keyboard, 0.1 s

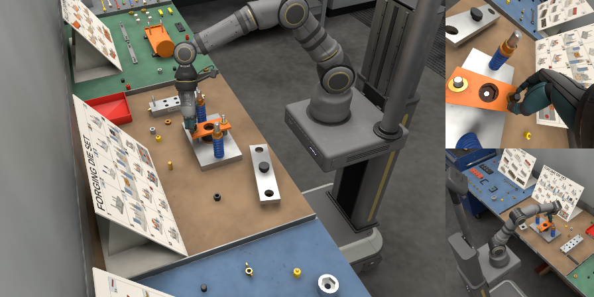R -128 733 883, 2 98 18, -11 18 -98, 16, tips 13 19 105, 13 59 106, 5 37 60. Base. Camera 825, -4 69 73, 100 5 0

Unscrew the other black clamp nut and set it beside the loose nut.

> e12 middle 0 0 1
